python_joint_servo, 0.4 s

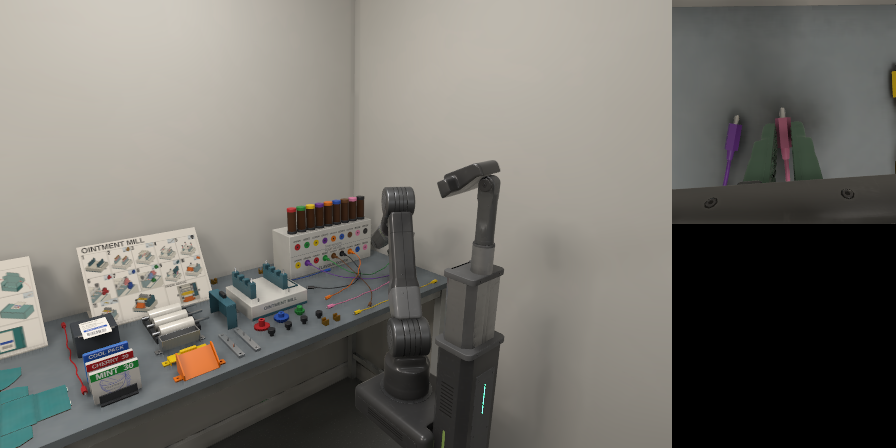R joints 32 34 85 -29 46 69, 468 -420 37, 5 -45 -89, -99 -11 0, 12. Torso joints 319. Base. Camera -720 867 732, 77 -58 -27, -60 -80 -1
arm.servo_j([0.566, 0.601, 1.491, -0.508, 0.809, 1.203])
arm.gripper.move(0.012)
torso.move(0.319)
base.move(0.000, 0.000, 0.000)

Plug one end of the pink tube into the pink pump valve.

arm.servo_j([0.573, 0.570, 1.381, -0.357, 0.821, 0.805])
arm.gripper.move(0.000)
